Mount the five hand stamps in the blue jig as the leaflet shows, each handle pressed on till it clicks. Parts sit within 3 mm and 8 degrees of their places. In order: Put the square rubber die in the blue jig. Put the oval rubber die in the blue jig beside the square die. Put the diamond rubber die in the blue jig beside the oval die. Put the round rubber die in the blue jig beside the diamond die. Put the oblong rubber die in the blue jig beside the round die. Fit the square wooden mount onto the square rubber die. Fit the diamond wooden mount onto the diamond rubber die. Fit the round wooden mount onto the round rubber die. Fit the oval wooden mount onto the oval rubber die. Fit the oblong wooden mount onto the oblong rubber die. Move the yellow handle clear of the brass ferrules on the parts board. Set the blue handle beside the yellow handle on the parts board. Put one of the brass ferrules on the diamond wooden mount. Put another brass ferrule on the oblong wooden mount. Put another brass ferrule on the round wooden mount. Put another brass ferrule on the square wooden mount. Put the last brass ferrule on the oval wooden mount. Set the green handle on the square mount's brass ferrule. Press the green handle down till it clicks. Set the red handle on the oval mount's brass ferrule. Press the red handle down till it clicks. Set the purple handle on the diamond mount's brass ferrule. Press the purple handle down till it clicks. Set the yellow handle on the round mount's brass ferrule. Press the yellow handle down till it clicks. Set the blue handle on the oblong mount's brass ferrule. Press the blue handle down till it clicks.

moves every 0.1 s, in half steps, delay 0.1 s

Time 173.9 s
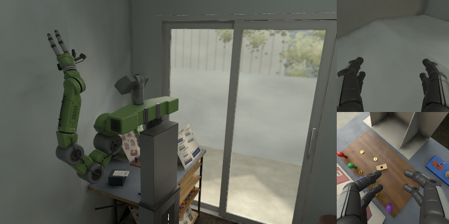C516 R462724782548586516532500405048t518468646i518532646m482532646r482468647e459683701 L373509575461432562519560578126t518574647i518426647m482426647r482574647e390627526

B507535487
B505527490
B503518493
B502509497
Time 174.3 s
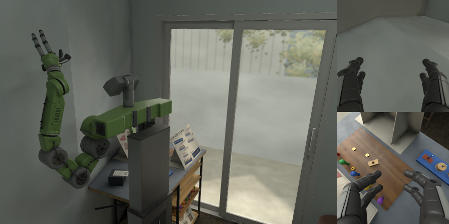C516 R459724771548586514528500404048t518468646i518532646m482532646r482468647e452683690 L361509567463432564523560577126t518574647i518426647m482426647r482574647e376627518

B506503502
B516501508
B529502513
B538504517
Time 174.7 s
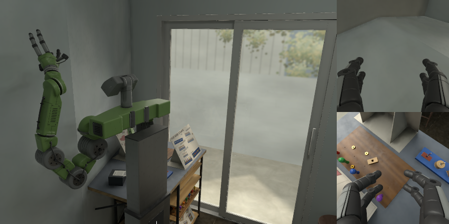C516 R456724770548587514528500404048t518468646i518532646m482532646r482468647e448683690 L360508567464432563522560577126t518574647i518426647m482426647r482574647e372627517

B542505519
B538504517
B528503513
B514501506
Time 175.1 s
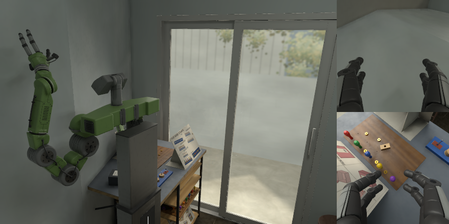C516 R429725779548586516533499406048t518468646i518532646m482532646r482468647e428683698 L342509572460432562519560578126t518574647i518426647m482426647r482574647e362627521

hold
hold
hold
hold
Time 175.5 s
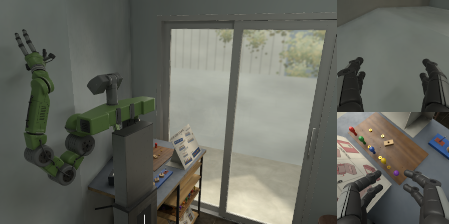C516 R426724780547587517534500406048t518468646i518532646m482532646r482468647e425684698 L343508570460432561517560578126t518574647i518426647m482426647r482574647e361627520

hold
hold
hold
hold
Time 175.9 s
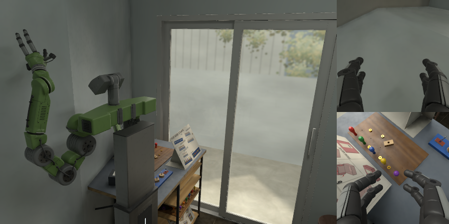C516 R425724780547587517534500406048t518468646i518532646m482532646r482468647e424683699 L341509572459432561517560578126t518574647i518426647m482426647r482574647e359627522

hold
hold
R503496501500514500500t500504500i500496500m500497500r500504500
R501496502498532501500t500507499i500489498m500489498r500511498
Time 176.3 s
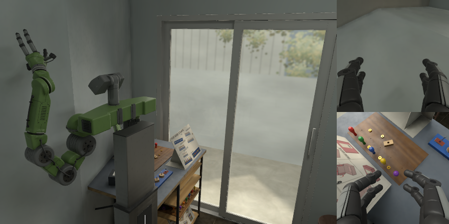C516 R426724780547587517534500406048t518468646i518532646m482532646r482468647e424683699 L342508571460432561517560578126t518574647i518426647m482426647r482574647e360627522

R504500502499548503500t500501500i500498500m500499500r500502500
R508504502501556504500t500506499i500491498m500491498r500509498
R511504502499562506500t500499501i500503501m500503501r500497501
R512502500500564507500
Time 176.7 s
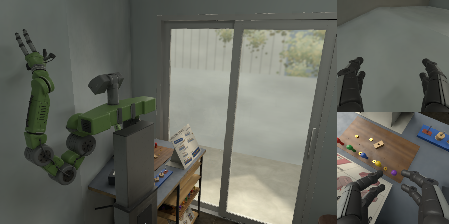C516 R426724780549587502503500400038t518472646i518526646m482526646r482474646e423675707 L341509572459432561517560578126t518574647i518426647m482426647r482574647e359627522

R512500500502564506500
R509502499502564503500
R506502501502562503500
R506504501503562505500
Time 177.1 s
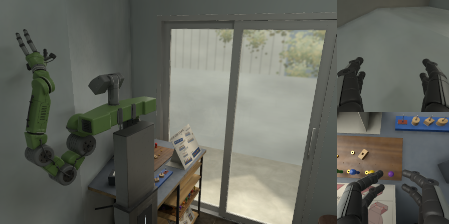C516 R428725780541589480457500410040t518472647i518528647m482528646r482472647e424662718 L342508571459432561517560578126t518574647i518426647m482426647r482574647e360627522

R506504501503564505500
R507502500503564505500
R507500500505564504500
R506502501505562504500
